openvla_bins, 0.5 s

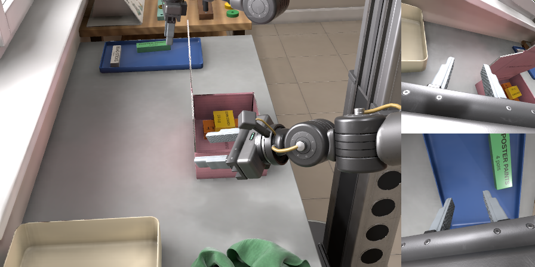R -99 -301 1634, -12 83 55, -13 -56 82, 53. L 14 30 967, -80 7 60, 36 -73 58, 50. Base. Camera 775, -3 -82 -58

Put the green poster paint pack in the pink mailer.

87 119 183 128 125 126 107 128 128 128 128 128 128 116 128 128 128
